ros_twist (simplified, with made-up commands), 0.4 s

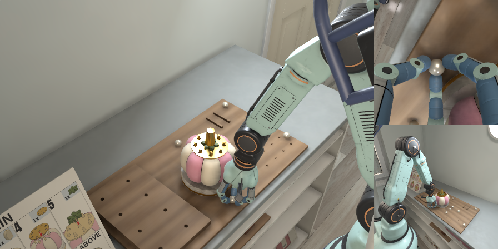R 327 52 30, 11 2 -99, 99 4 11, 18, tips 0 -16 147, 15 9 147, -15 9 147. Base. Camera -87 742 970, 50 -58 -65, -75 -67 2

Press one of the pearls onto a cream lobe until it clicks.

twist: {linear: {x: 0.000, y: 0.000, z: 0.025}, angular: {x: 0.00, y: 0.00, z: 0.00}}
gripper: {position: 0.001}
thumb: {thumb_x: 0.000, thumb_y: 0.015, thumb_z: -0.008}
index: {index_x: -0.013, index_y: -0.007, index_z: -0.010}
middle: {middle_x: 0.021, middle_y: -0.009, middle_z: -0.010}
cmd_vel: {linear: {x: 0.000, y: 0.000}, angular: {z: 0.000}}
